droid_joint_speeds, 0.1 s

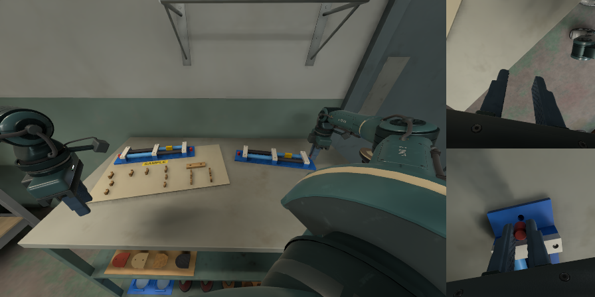R joints 71 92 -87 50 -79 79 97, 256 -758 851, 0 0 -100, -63 78 0, 15. L joints 120 15 -120 86 -59 73 139, 486 58 970, 0 1 -100, -99 16 0, 30. Torso joints 341. Base. Head -40 34. Camera 97 -57 1287, 63 -53 -56, -65 -76 0

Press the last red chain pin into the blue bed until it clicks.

[-0.11, -0.05, -0.10, -0.07, 0.15, -0.15, -0.05, 1.00, 0.00, 0.00, 0.00, 0.00, 0.00, 0.00, 0.00, 0.72, 0.000, 0.000, 0.000, 0.00, 0.00, 0.00]
